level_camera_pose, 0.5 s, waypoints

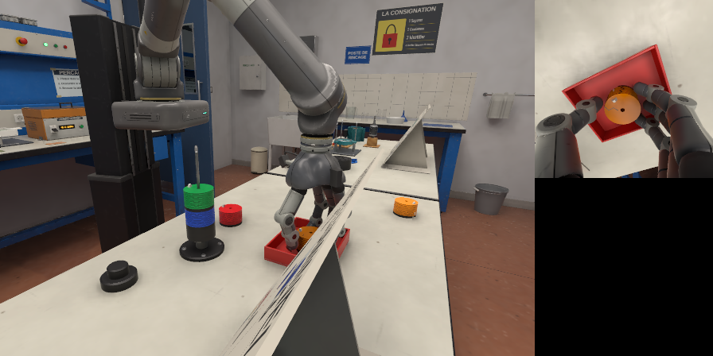R 93 283 535, 0 100 0, 83 0 55, 68, tips 0 -48 176, 30 24 179, 0 43 178, -30 30 178. Base. Camera 1191, 0 29 96, 100 -1 0
R523571384500600500583500555068t500500500i500500500m500500500r500500500 B500500500

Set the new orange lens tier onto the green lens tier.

R529557387500600500576500565072t500499500i500523499m500504500r500517500 B500500499
